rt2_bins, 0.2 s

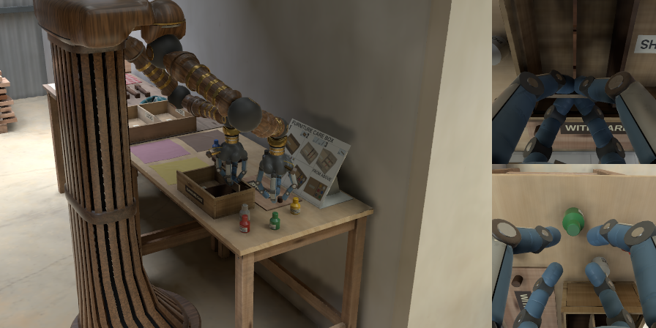R 449 -437 998, 0 0 -100, -71 71 0, 50, tips 0 -35 179, 35 0 179, 0 35 179, -35 0 179. L 408 -174 968, 0 0 -100, -70 71 0, 4, tips 0 12 178, 11 1 177, -1 -12 177, -13 -1 177. Base. Camera -843 -2199 2045, 50 77 -39, 84 -54 1

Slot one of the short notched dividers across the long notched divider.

0 128 128 128 128 128 128 189 128 128 128 128 128 128 128 128 128 128 128 128 128 128 124 128 128 128 255 128 128 128 128 128 128 129 128 129 128 128 128 128 128 128
